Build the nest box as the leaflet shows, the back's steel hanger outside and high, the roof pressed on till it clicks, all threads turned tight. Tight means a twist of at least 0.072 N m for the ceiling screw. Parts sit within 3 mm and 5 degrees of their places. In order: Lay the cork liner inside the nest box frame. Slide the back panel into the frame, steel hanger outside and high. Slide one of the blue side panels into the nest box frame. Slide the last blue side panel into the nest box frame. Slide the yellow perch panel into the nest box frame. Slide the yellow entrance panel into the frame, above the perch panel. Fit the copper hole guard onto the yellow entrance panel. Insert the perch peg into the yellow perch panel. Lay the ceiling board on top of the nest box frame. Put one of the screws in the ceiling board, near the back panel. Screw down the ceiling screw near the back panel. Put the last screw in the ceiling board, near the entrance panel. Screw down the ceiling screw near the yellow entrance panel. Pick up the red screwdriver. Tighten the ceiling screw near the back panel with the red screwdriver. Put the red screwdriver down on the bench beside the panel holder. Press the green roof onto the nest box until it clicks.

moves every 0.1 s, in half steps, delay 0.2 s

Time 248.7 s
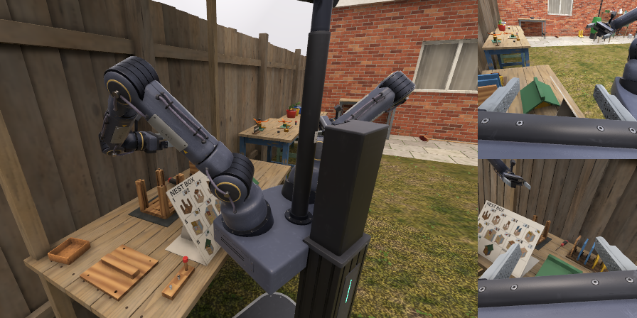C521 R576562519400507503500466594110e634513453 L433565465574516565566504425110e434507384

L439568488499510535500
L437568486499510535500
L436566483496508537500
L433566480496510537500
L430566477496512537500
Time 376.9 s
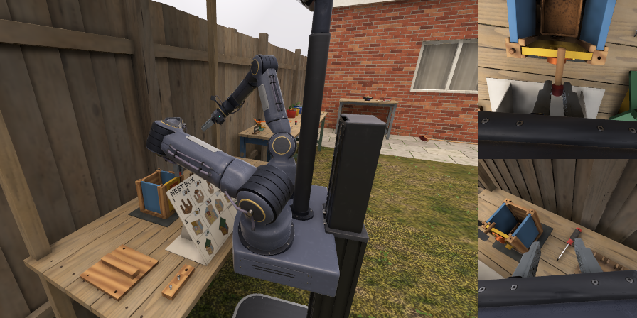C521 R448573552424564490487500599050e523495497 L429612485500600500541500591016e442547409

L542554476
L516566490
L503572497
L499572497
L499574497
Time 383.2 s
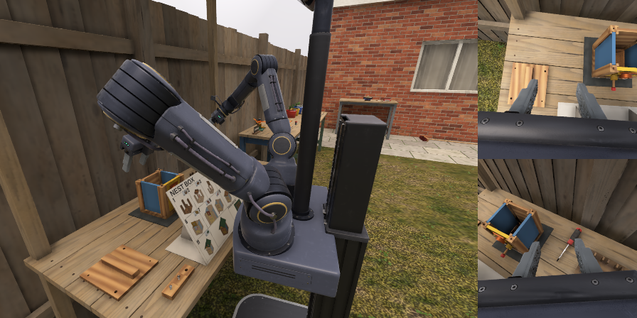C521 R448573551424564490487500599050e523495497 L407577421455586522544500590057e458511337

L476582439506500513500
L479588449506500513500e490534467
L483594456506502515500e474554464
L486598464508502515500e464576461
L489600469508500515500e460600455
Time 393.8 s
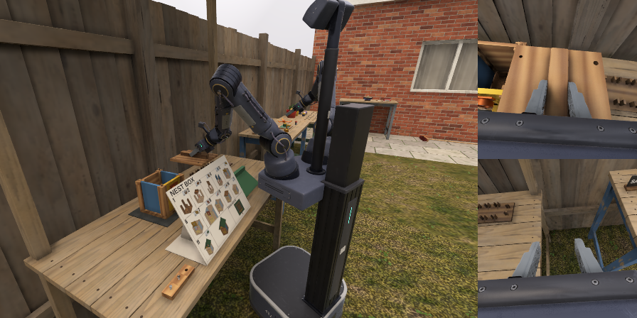C521 R590573669432564535546500589050e621495582 L437600526429563531541500591029e485508453

L481502481
L457504463
L439506449
L428506438
L421508434498500499500
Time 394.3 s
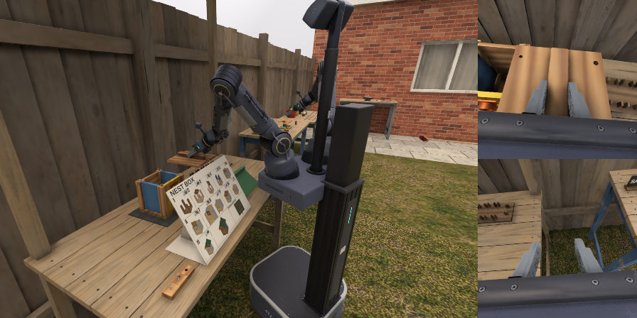C521 R590573669432564535546500589050e621495582 L432601523429563532541500591029e486508450

L417508433
L419508433
L421508434
L437510448
L454512460
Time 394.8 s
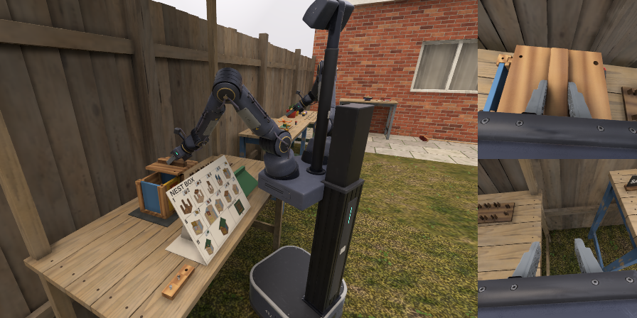C521 R590573669432564535546500589050e621495582 L410604505429563532541500591029e487512443

L476516477
L496520494
L502518501
L503514499
L503512499
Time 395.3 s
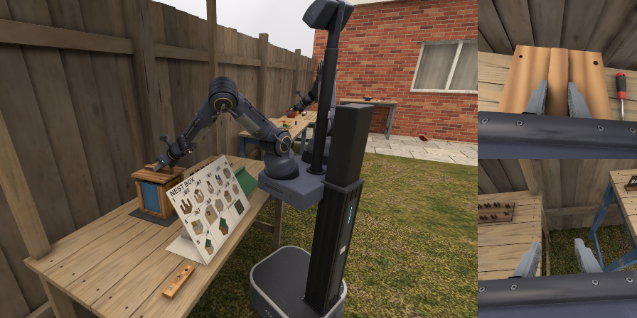C521 R590573669432564535546500589050e621495582 L399609497429563531541500591029e483519439

L503510499
L504514499
L503516499
L501510498
hold
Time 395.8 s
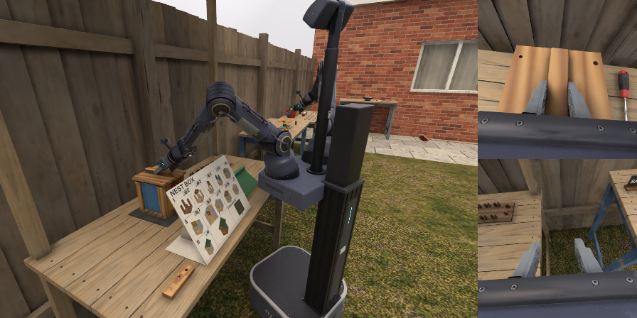C521 R590573669432564535546500589050e621495582 L399613497429564531541501591030e481522438

hold
hold
L501502498498500499528
hold
hold
hold
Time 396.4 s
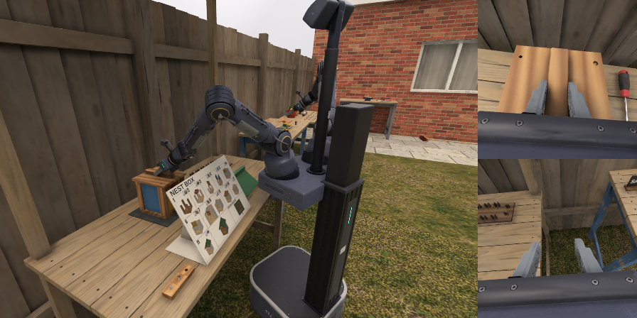C521 R590573669432564535546500589050e621495582 L399614497429563532541500591029e481524436

L503498499
hold
L503496499
L503482499
L503468499
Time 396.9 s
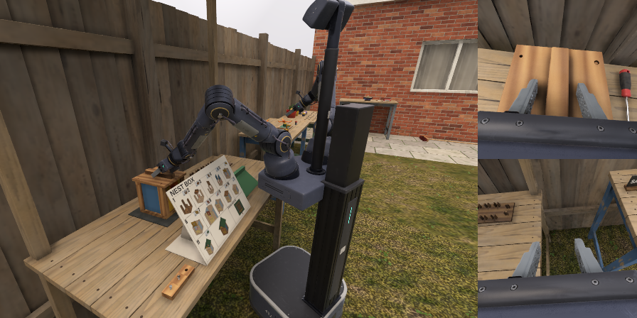C521 R590573669432564535546500589050e621495582 L399614497429563531541500591057e480524436

L503456499
L502452501
L502458501
L503468499
L501482498
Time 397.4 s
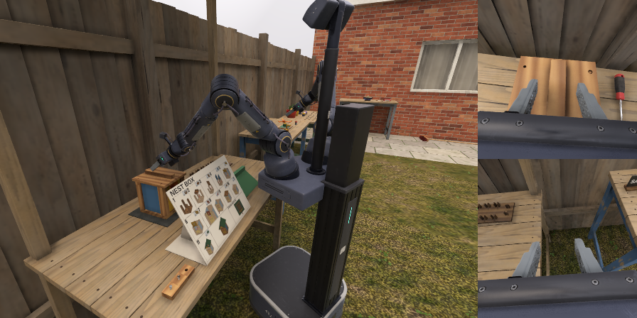C521 R590573669432564535546500589050e621495582 L399605497429563531541501591057e485516440

hold
hold
hold
B499503500
B495510500
L501500496 B489521500
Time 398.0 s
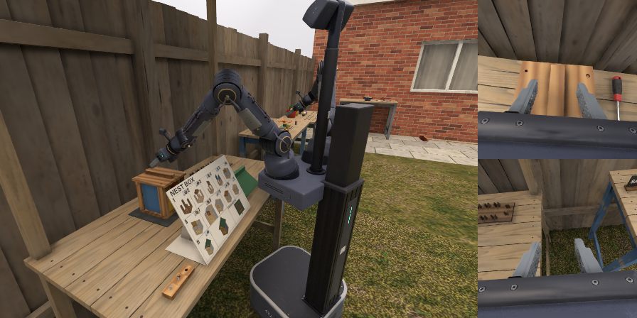C521 R590573669432564535546500589050e621495582 L399602497429563531541500591057e487512443

B484532500
B480542500
B477548500
B474552500
B473555500
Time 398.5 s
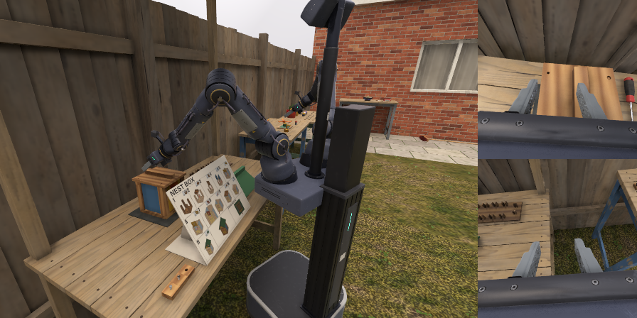C521 R583573655432564535546500589050e614494568 L393602483429563531541501591057e480512429

B473556500
B473555500
B475550501
B479542501
L506494506500500500500 B483535500
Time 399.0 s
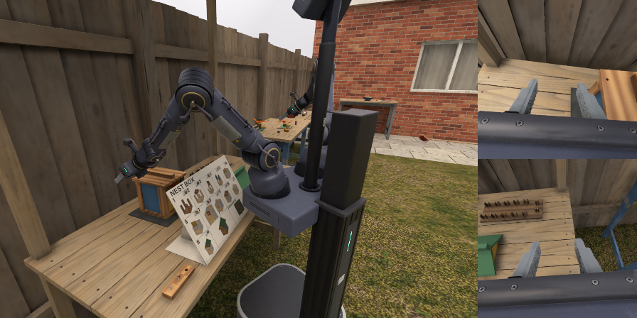C521 R568573625432564535546500589050e599495538 L378602453429563531541501591057e466512399

B489524500
B493514500
hold
hold
L502498501
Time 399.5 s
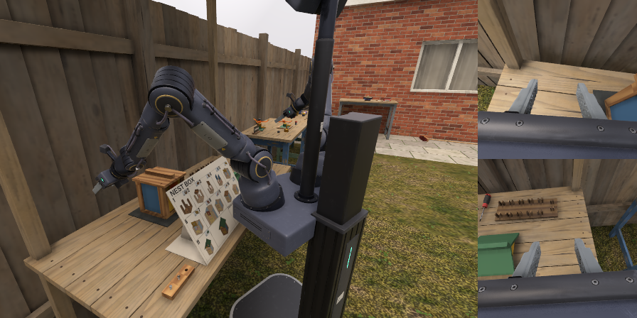C521 R560572608432564535546500589050e591495521 L370602436429563532541500591057e458512382

hold
hold
hold
hold
L509514478492500498500
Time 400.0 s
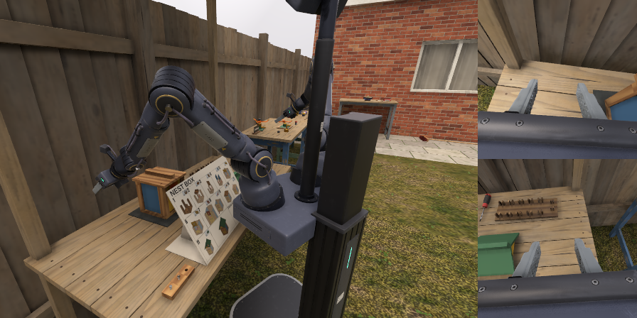C521 R560573608432564535545500589050e591495521 L370602436429563531541500591057e458512382

L519532456485500495500
L531546438479500493500
L541558425473502491474
L549560421473504487500
L555560421473504485465
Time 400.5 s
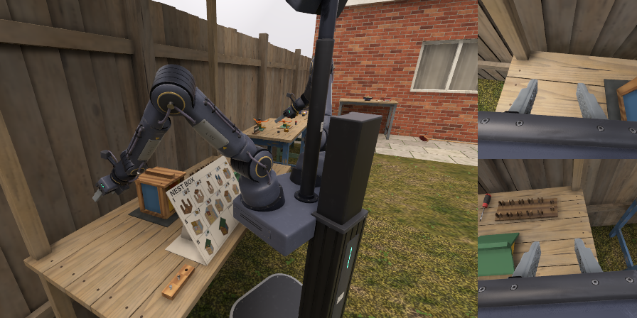C521 R560573608432564535546500589050e591495521 L374608428432569525541508591057e458511383

L561560423474504483500
L567558425475506481500
L575556430476508477500
L581552434478510476500
L585550439481510475500
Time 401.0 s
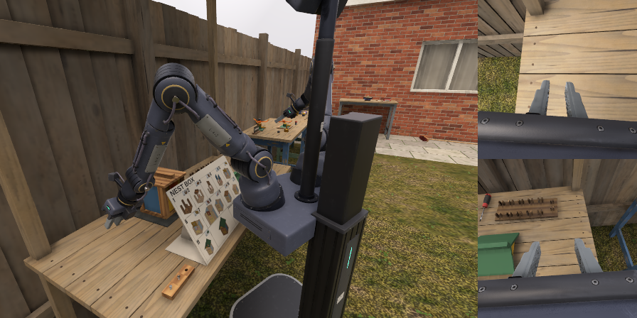C521 R560573608432564535546500589050e591495521 L389625407444582509548524585022e459510385

L589548445481512473500
L593544453486514472500
L600540457488514471500
L607536461491516470500
L606532472495518469500
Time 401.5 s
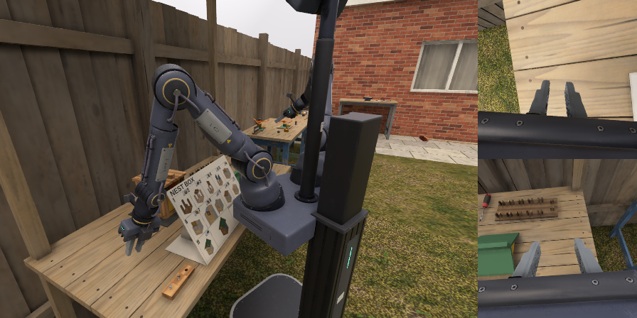C521 R560573608432564535546500589050e591495521 L412639392465594499563524574022e457509389

L606528478498518468500
L597520485501516471500
L576514493503512478500
L556508497503508484500
L530504497
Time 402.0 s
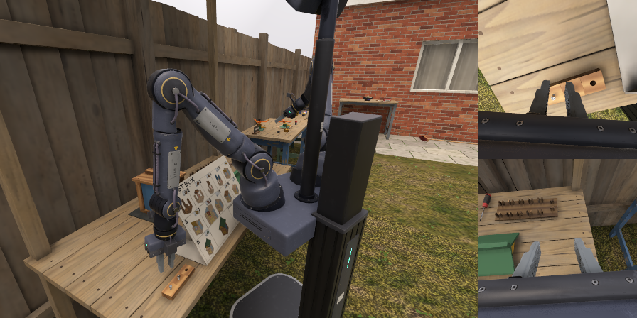C521 R560573608432564535546500589050e591495521 L440647385493600498578507562022e454511390

L509500499501502498500
hold
hold
hold
hold
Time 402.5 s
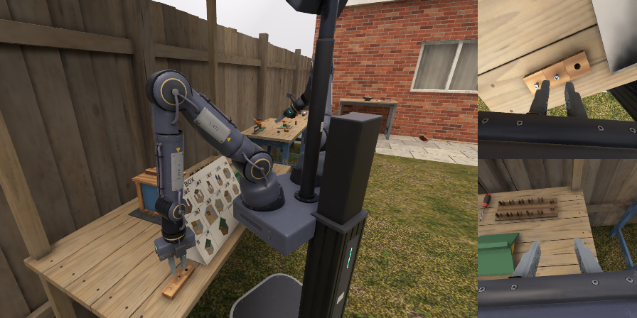C521 R560573608432564535546500589050e591495521 L448648384500600500581500558022e453512390

L498518499
L496536501
L497536501
L500526500
L502514501500500500500
L503504499
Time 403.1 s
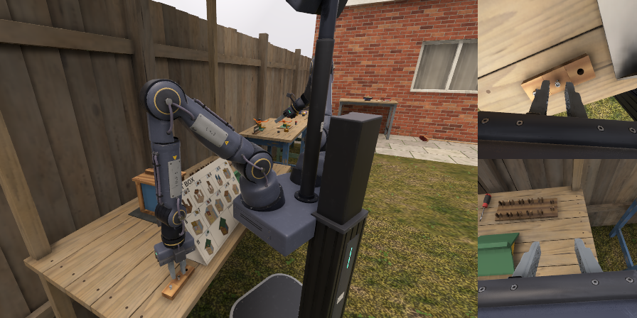C521 R560573608432564535545500589050e591495521 L447654385500600500581500558022e449517387

hold
L501498498500500500478
hold
hold
hold
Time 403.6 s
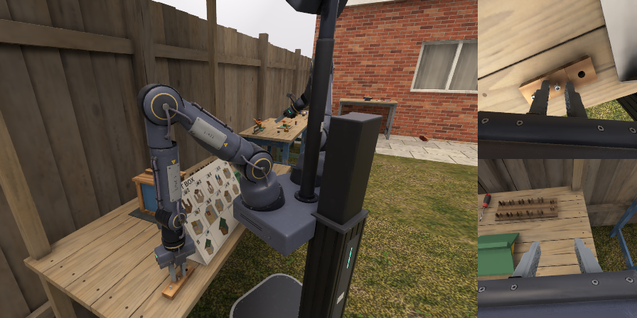C521 R560573608432564535546500589050e591495521 L447656385500600500581500558022e448519386

hold
hold
hold
hold
L503476499
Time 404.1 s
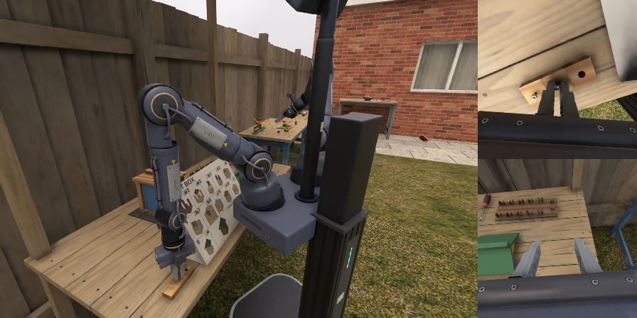C521 R560573608432564535546500589050e591495521 L447656385500600500581500558008e448519386

L497450501
L477434507502502501500
L455430515504504499500
L434432523506504500500e527456553
L421440531508504501500e522470537
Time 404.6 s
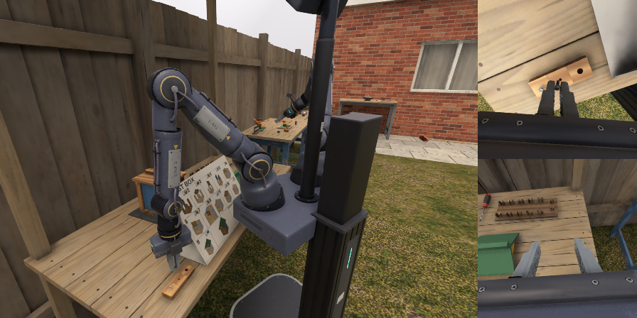C521 R560573608432564535546500589050e591495521 L443645386500600501582500558008e452511393

L415448535506506500500e511482531
L414452544506506500500
L416454550507506498500
L419458556507508498500
L419460562504510499500
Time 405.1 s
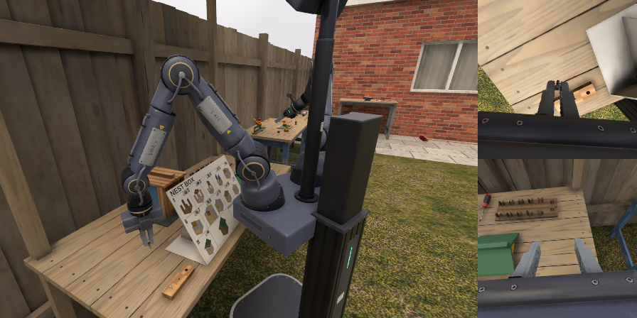C521 R560573608432564535546500589050e591495521 L421629396501600507584496553008e457503405

L425464564503508499500
L428464571503508499500
L433466577502510501500
L438468581500510500500
L443470584500510500500
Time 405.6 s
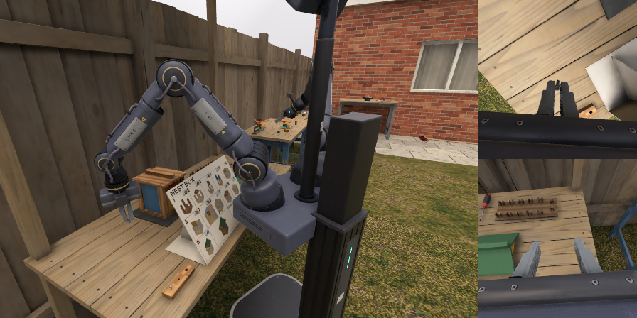C521 R560573608432564535546500589050e591494521 L399619414503599510588492546008e453505412

L448472588500510500500
L453474592500510500500
L460476596497510501500
L468478599497510501500
L476480599497510503500
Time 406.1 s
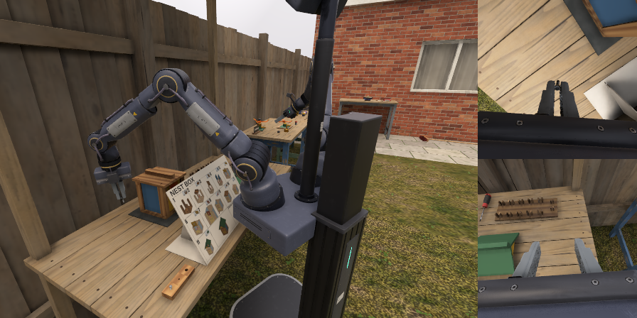C521 R560573608432564535546500589050e591494521 L384611438505599509592492537008e447510423

L479480603495510503500
L487484603495510503500e490528551
L496488604497510503500
L502494597496510505500
L508502591494510504500
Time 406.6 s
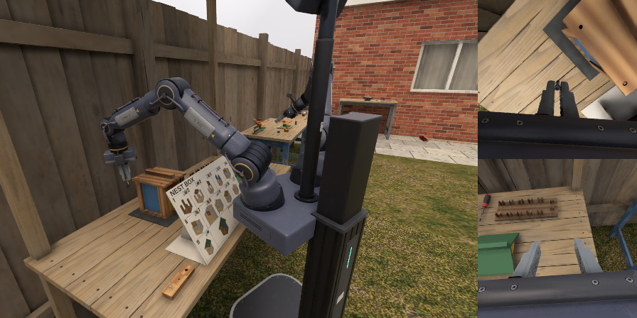C521 R560573608432564535546500589050e591494521 L378607467504600504596495528008e444516438

L510506573496508505500
L509508549499504504500
L505504523499502502500
hold
hold
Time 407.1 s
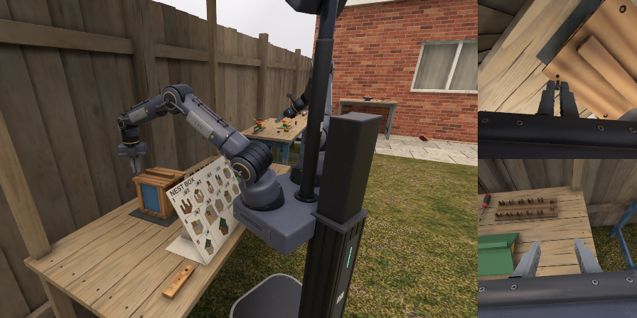C521 R560573608432564535546500589050e591494521 L379608487500600500598500522008e444522451

hold
L501504498
L499510497
L499512496
L501508496
L501506498
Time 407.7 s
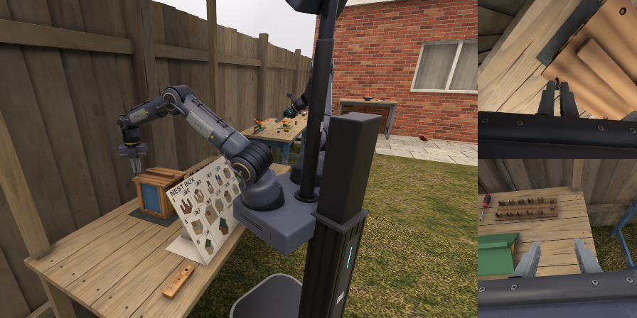C521 R560573608432564535546500589050e591494521 L379609487500600500598500521008e444523452

L501508498
L501508498
L501508498
hold
hold
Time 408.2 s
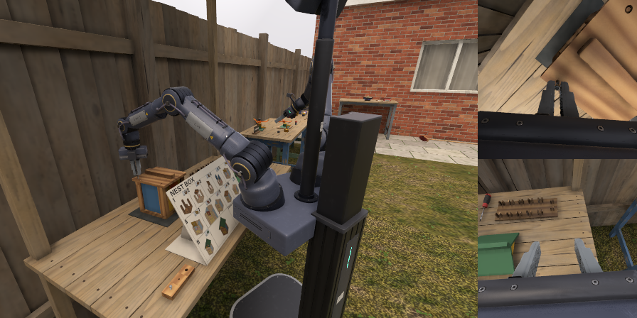C521 R560573608432564535546500589050e591494521 L379612487500600500598500521008e443524452

L503498499
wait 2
L501502498
L501508498
L501510498
L503508499
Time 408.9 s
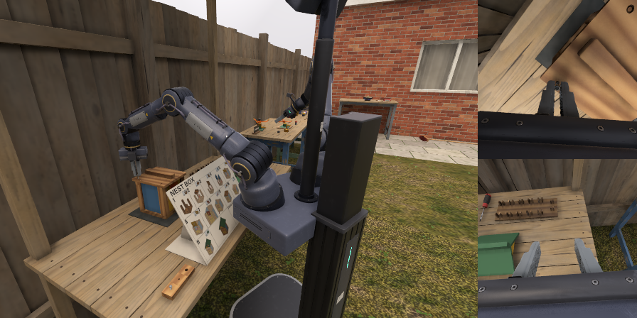C521 R560573608432564535546500589050e591494521 L379613487500600500598500521008e443525452

L503504499
hold
hold
L501502498
L501506498500508500500
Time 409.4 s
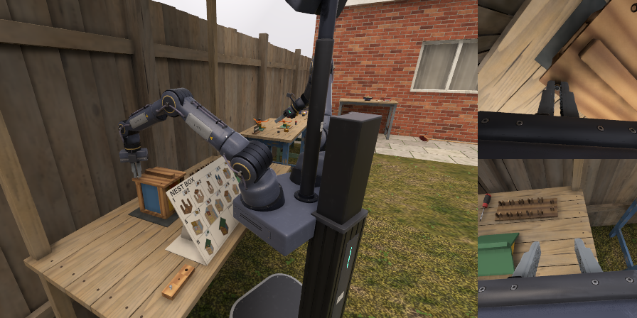C521 R560573608432564535545500589050e591494521 L379615487500600500598500521008e442525452

L501504498500544500500
L499502497502582501500
L501502498502600501500
L501502498500604500500
L501502498500608500500
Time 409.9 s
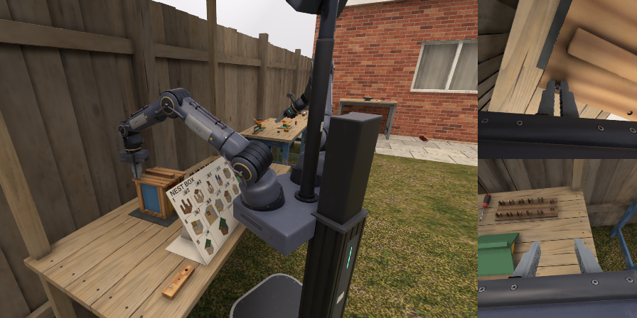C521 R560573608432564535545500589050e591494521 L379615487500600500598500481007e441526451

L499502497500608500500
L499502497500604500500
L499502497500606500500
L498502499502606501500
L500502500502606501500e486510479
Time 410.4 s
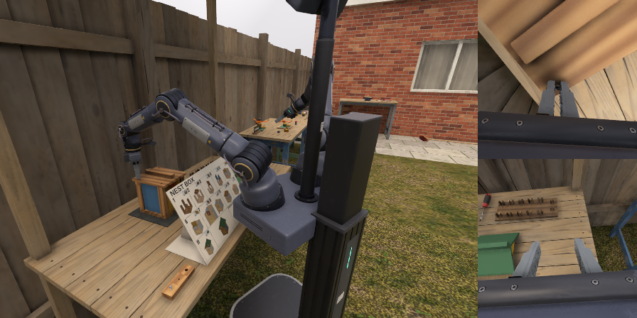C521 R560573608432564535545500589050e591495521 L379615487500600500537500407007e439527446

L500502500500608500500
L500502500500606500500
L500502500502606501500
L500502500502608501500
L500502500502606501500
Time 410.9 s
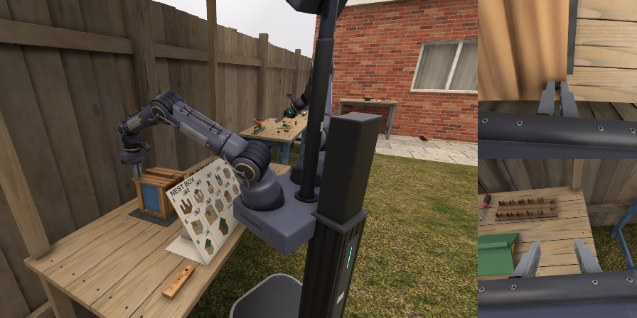C521 R560573608432564535545500589050e591494521 L379615487501600500443500418007e436529442

L500502500502606501500
L500502500502604501500
L500502500502606501500
L500502500502606501500
L501502498502606501500
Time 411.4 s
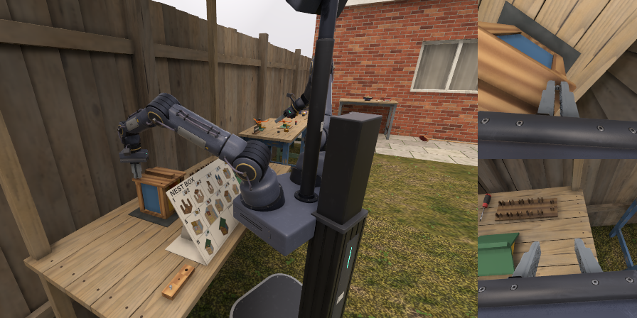C521 R560573608432564535545500589050e591494521 L379615487500600500400500503007e434530438

L501502498502608501500e489516484
L501502498500606500500
L501502498500604500500
L501502498502606501500
L501502498502606501500
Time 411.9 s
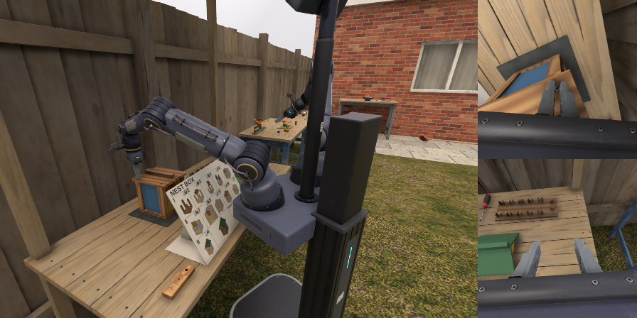C521 R560573608432564535546500589050e591495521 L379616487500600500448500585007e432533434

L501502498500606500500
L501502498500604500500
L501502498500598500510
L501502498500562500508e492516491
L501502498502524501500
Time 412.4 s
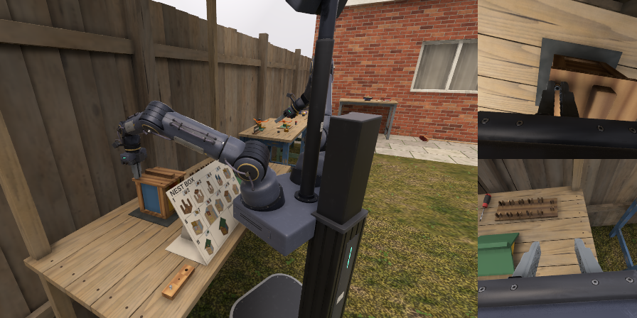C521 R560573608432564535546500589050e591495521 L379616487500600500542500591007e430536431

hold
hold
hold
hold
hold
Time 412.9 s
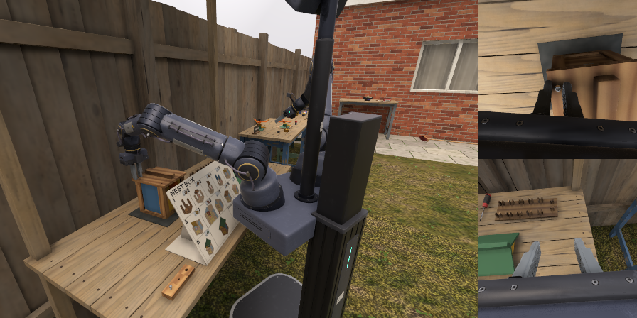C521 R560573608432564535545500589050e591494521 L379616487500600501558499581015e429538430

L503496499500456500500
L503496499500412500500
L503496499500400500500
L501496498500396500500
L501498498498396499500
L501498498498396499500
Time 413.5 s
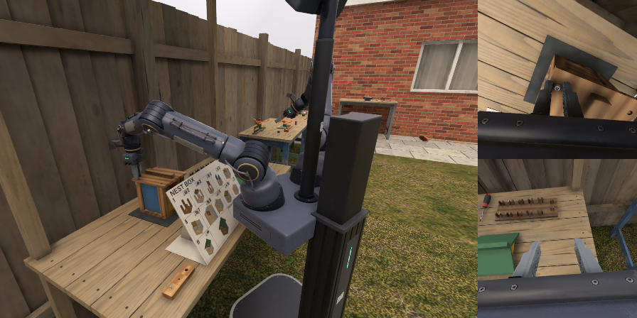C521 R560573608432564535546500589050e591494521 L379616487500600501500499600015e430535431

L503498499500394500500
L503498499500396500500
L501498498500396500500
L501498498500396500500
L501498498500398500500e503498509
